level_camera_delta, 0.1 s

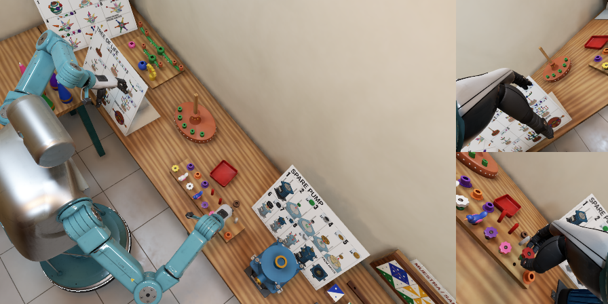R 110 1428 424, 0 100 1, 67 -1 74, 24, tips 15 27 124, 21 67 125, 4 65 125. L -327 1211 823, 0 100 0, -79 0 -62, 96, tips 15 12 123, 21 -106 124, 4 -106 125. Base. Camera 1532, 9 89 45, 100 -10 0

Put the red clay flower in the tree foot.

R487472536500493500485t500504499i500498499m500499500 L500500500
